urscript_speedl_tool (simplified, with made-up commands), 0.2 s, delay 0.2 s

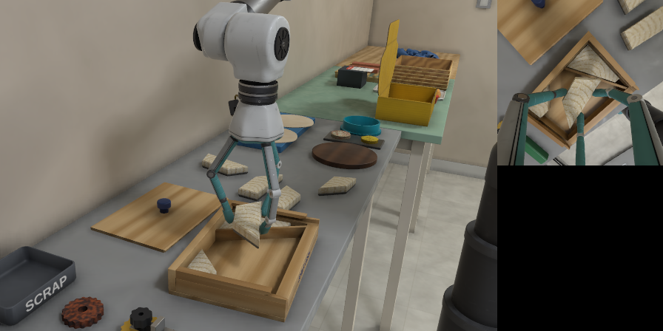R 23 385 720, 1 100 1, 100 -1 -6, 56, tips 0 -36 200, 29 17 199, -29 17 200. Base. Camera 463, 2 37 93, 100 -4 0

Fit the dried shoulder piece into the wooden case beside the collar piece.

speedl(in_tool([-0.008, -0.002, 0.015, -0.01, 0.00, 0.08]), a=5)
rq_move(194)
set_thumb([0.000, 0.000, 0.000])
set_index([0.000, 0.000, 0.000])
set_middle([0.000, 0.000, 0.000])
set_base([0.000, 0.000, 0.00])
